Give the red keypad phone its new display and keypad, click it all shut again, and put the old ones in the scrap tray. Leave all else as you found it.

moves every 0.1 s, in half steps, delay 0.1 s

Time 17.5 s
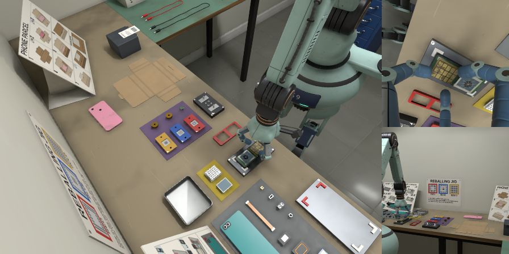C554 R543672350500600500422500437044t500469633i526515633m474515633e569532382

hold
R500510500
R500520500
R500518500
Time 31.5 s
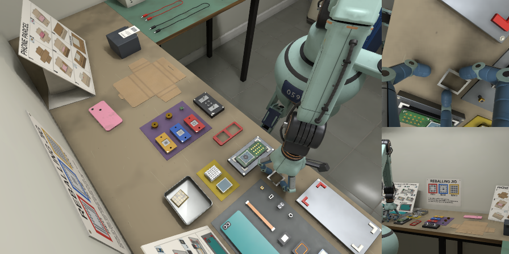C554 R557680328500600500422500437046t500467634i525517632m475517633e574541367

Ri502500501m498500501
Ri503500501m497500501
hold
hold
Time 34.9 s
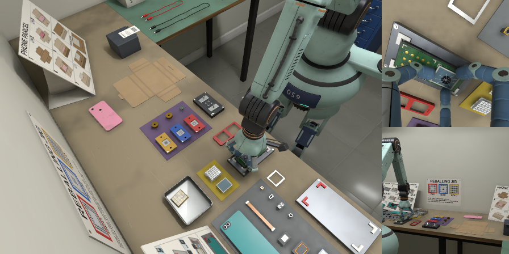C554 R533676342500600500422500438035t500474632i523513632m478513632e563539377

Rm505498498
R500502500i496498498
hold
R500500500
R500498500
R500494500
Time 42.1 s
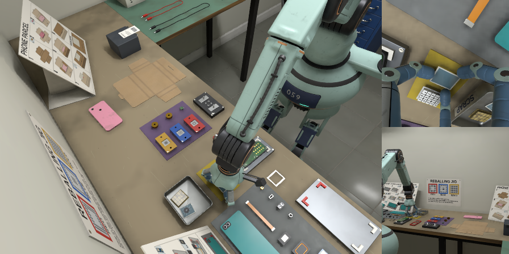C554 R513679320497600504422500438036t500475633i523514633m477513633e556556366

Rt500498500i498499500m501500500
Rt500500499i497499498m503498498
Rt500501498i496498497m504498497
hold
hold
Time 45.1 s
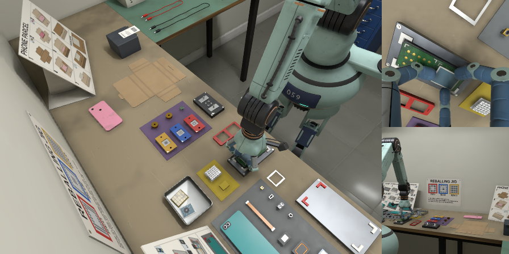C554 R533676342502600501423502437033t500476632i521512632m478512632e563539377

hold
R500502500
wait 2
Ri497500499m503499499
Rt500501500i499500500m501500500
Rt500499500i501501500m499501500
Rt500496500i503502500m497502500
Rt500495500i504503500m496502500
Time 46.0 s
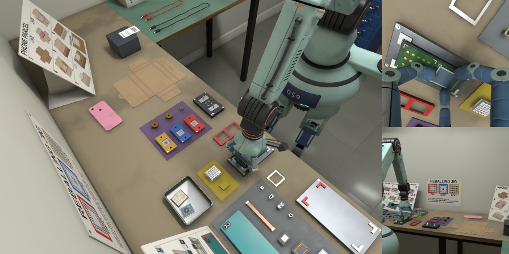C554 R533676342502600501423502437033t500476632i521512632m478512632e563540377

Rm496502500
hold
Ri502501500
hold
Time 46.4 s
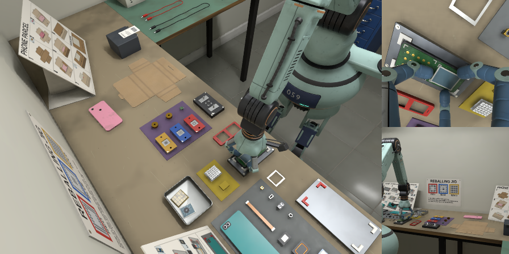C554 R533676342502600501423502437042t500471632i525515632m474514632e563540376

Rm498501501
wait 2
R500494500
R500486500i500499500
R504474498i500500501m501500500
R513466493t500499501m501500500
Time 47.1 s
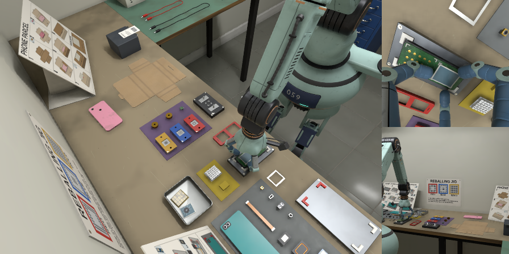C554 R533674342502600501423502437044t500471632i526514632m472515633e563539377

R538472478
R561484464500500502500
R572496457500502502500
R574502456
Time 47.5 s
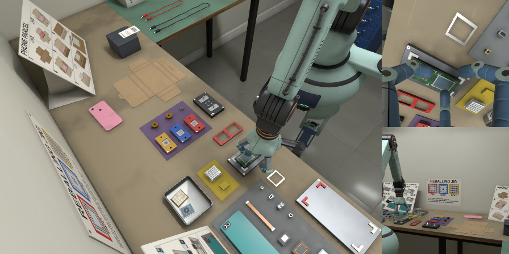C554 R543669336501600501422501437044t500470633i526515633m473515633e569535377

R568514461498502500500
R559528466
R536536478
R515536490
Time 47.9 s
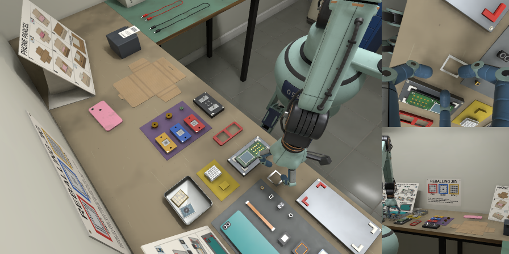C554 R557673329500600501422500438044t500470633i526515633m473515633e575536372

R502524498
R500512500
R500504500
hold
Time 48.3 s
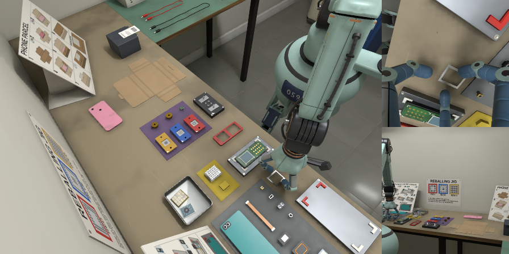C554 R558678328500600500422500438044t500470633i526515633m473515633e575540368

hold
R496510498
R494518497
R496518498
R498510498
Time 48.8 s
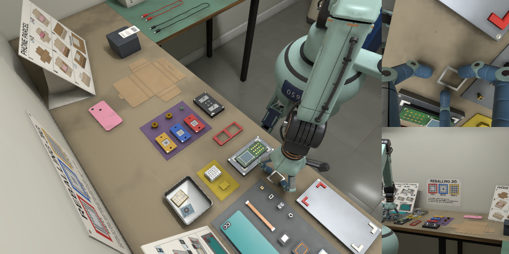C554 R557680327500600500422501438044t500470633i526515633m473515633e574542366

R500506500
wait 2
Ri501500500
Rt500501500i499500500m501500500
Rt500504499i497498499m503499499
Ri496497498m504498498
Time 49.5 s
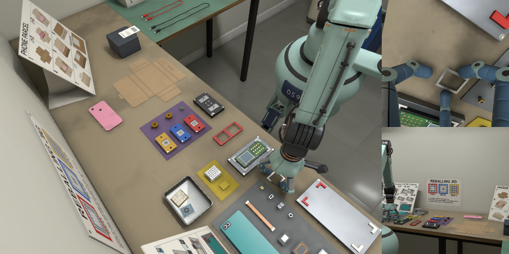C554 R557681327500600500422500438044t500470633i526515633m473515632e573542366

R500500500t500503499i496498498
Ri496498499m504498499
Rt500501500i496499499
hold
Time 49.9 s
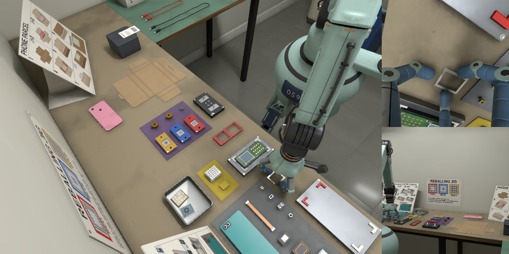C554 R557681327500600500422500438039t500474631i525513632m474513632e573542366

hold
R500494500
R500484500
R498466502
R489450509t500499501i498501500m503500500
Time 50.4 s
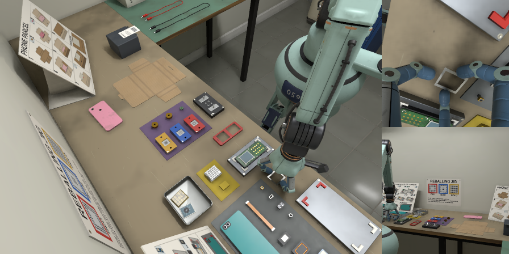C554 R557680327500600500422500438039t500474632i525513632m474513632e574541367

R463450528
R439462548500498500500t500499501
R422478560m504500500
R422494560i497500500
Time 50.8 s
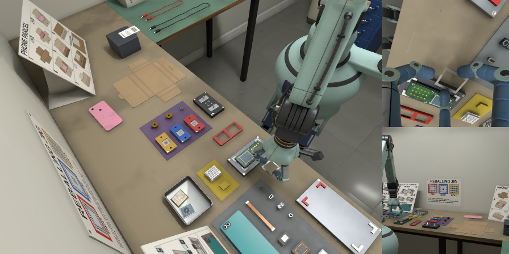C554 R549670333500600500422500437040t500474632i525514633m475513633e573535375

R440512546m504500499
R463522528i496500499m504500498
R483520512m504500498
R494514505i495500498m505500498
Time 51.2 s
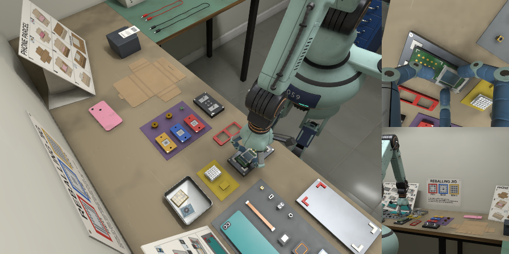C554 R536671343501600500422500437040t500473633i525514634m475514634e566535379

R500510500
R500506500i494499498m505500498
hold
Ri494499497m506500497
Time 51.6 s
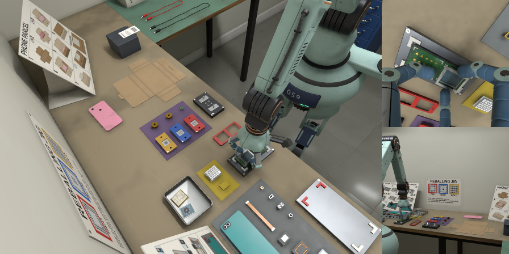C554 R535674344500600500422500437040t500473633i525514634m475514633e565537378

Ri493499497
Rm506499497
Ri493499497m507499497
R500502500504502496500i493499496
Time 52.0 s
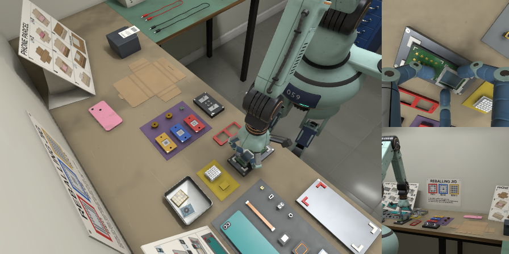C554 R535674344500600500422500437040t500473633i525514634m475514633e565537378

R500506500505502489500i492498496
R500506498503500492500
R500506500m508499497
R500506500i491499496m508499496
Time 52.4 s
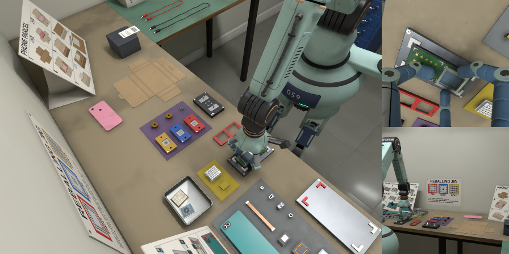C554 R535675344505600503422506438040t500473633i525514633m475514633e563538377

R500508500
Rm509498496
Ri490499496
hold
